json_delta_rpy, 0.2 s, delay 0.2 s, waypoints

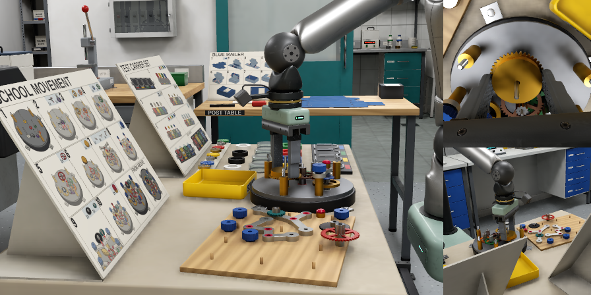R 426 219 67, 0 0 -100, 49 -87 0, 55. Base. Camera 410 1383 337, 12 -97 -19, -99 -12 -2

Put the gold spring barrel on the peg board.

{"arm": {"position": {"x": -0.1, "y": -0.1, "z": 15.4}, "rotation": {"roll": -0.3, "pitch": -0.4, "yaw": 0.0}, "grip": 0.41}, "base": {"forward": 0.0, "left": -0.4, "turn_left": 0.0}}
